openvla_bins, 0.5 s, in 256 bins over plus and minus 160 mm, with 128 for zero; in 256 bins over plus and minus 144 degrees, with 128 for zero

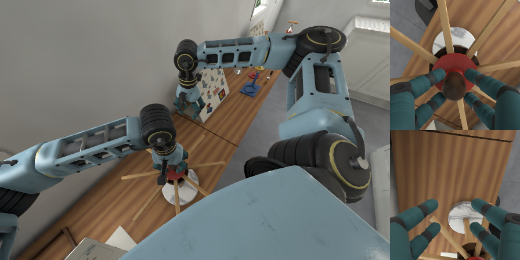R -23 -78 545, 0 58 81, 88 38 -27, 42, tips 18 -29 131, 19 29 131, -19 29 131, -19 -29 131. L -76 119 445, 0 58 81, -100 -2 2, 24, tips 19 20 131, 19 -20 131, -19 -20 131, -19 20 131. Base. Camera 739, 0 -58 -81

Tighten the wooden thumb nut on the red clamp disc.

128 128 128 128 128 128 97 128 128 128 128 128 128 128 128 128 128 128 128 128 128 127 128 128 128 18 128 121 128 128 135 128 128 133 128 128 119 128 128 128 128
